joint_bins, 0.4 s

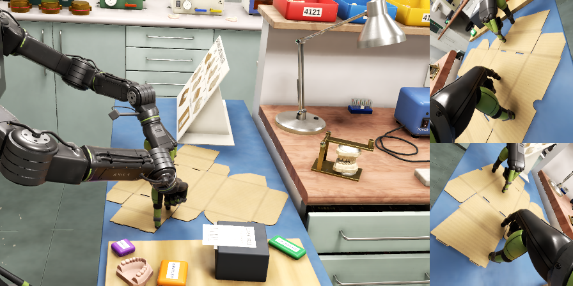R joints 71 46 -91 77 111 -46 -54, 531 -195 17, 1 1 -100, 34 94 1, 48, tips 15 2 125, 15 87 126, 6 44 73, -10 40 64, -21 39 58. L joints 51 26 -62 86 58 -59 -10, 523 34 16, 4 4 -100, -51 86 2, 59, tips 15 3 125, 16 -100 125, 6 -44 74, -10 -40 66, -21 -39 60. Torso joints 439. Base. Camera 457 -1359 778, 15 89 -43, 99 -13 8

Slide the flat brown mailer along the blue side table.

129 129 128 130 127 127 130 119 128 122 128 128 134 128 128 128 124 128 128 126 128 129 126 129 128 129 129 128 127 130 116 128 128 128 127 130 128 128 128 128 128 128 128 128 128 128 128 128 128 128
